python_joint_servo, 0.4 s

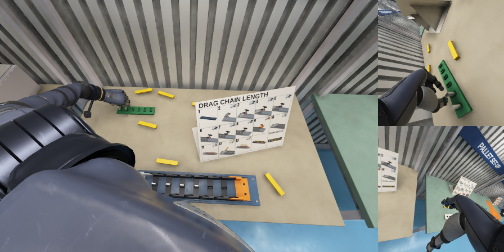R joints 79 98 -69 120 -98 65 -155, 441 -440 422, 0 0 -100, 100 0 0, 96, tips 15 -12 123, 21 106 124, 4 106 125, -13 107 122, -28 104 102. L joints -14 64 -8 56 134 -49 -133, 372 625 57, 35 22 -91, -53 85 0, 7, tips 15 -31 124, 16 -63 125, 6 -44 74, -10 -40 66, -21 -39 59. Torso joints 916. Base. Camera 107 37 752, 43 28 -86, 55 -84 0
right.servo_j([1.384, 1.706, -1.198, 2.087, -1.714, 1.126, -2.707])
right.gripper.move(0.096)
right.move_thumb(0.015, -0.012, 0.123)
right.move_index(0.021, 0.106, 0.124)
right.move_middle(0.004, 0.106, 0.125)
right.move_ring(-0.013, 0.107, 0.122)
right.move_little(-0.028, 0.104, 0.102)
left.servo_j([-0.248, 1.121, -0.136, 0.975, 2.335, -0.852, -2.321])
left.gripper.move(0.007)
left.move_thumb(0.015, -0.031, 0.124)
left.move_index(0.016, -0.063, 0.125)
left.move_middle(0.006, -0.044, 0.074)
left.move_ring(-0.010, -0.040, 0.066)
left.move_little(-0.021, -0.039, 0.059)
torso.move(0.916)
base.move(0.000, 0.000, 0.000)

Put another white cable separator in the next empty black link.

left.servo_j([-0.162, 1.065, -0.170, 0.883, 2.294, -0.891, -2.365])
left.move_thumb(0.015, -0.032, 0.124)
left.move_index(0.015, -0.063, 0.126)
